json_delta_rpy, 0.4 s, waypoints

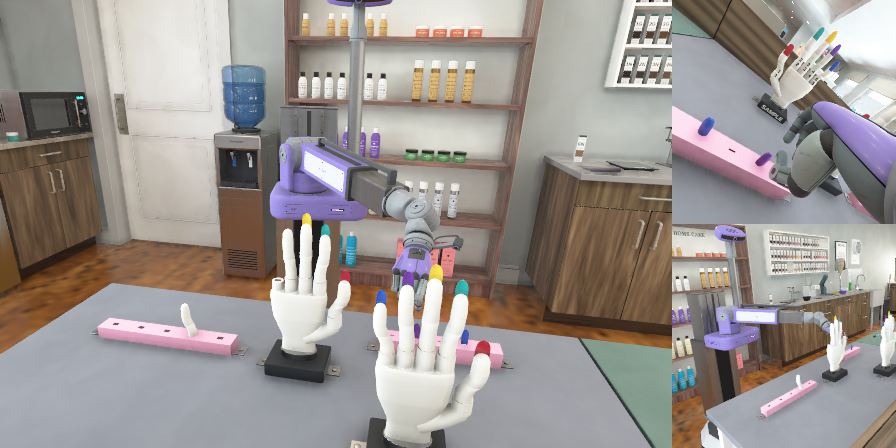R 755 257 890, 32 -10 -94, 90 -28 33, 1, tips 18 33 104, 19 62 105, 6 37 87, -8 32 78, -18 32 71. Base. Camera 1468 64 1317, -95 3 -32, 2 100 3

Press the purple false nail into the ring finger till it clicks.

{"arm": {"position": {"x": 0.0, "y": 2.0, "z": -4.0}, "rotation": {"roll": 0.1, "pitch": 0.2, "yaw": 0.1}, "thumb": {"thumb_x": -0.1, "thumb_y": -0.5, "thumb_z": -0.5}, "index": {"index_x": -0.6, "index_y": 0.2, "index_z": -0.2}, "middle": {"middle_x": 0.9, "middle_y": 0.2, "middle_z": 0.2}, "ring": {"ring_x": 0.0, "ring_y": -0.1, "ring_z": -0.3}, "little": {"little_x": 0.7, "little_y": 0.6, "little_z": 0.6}}}
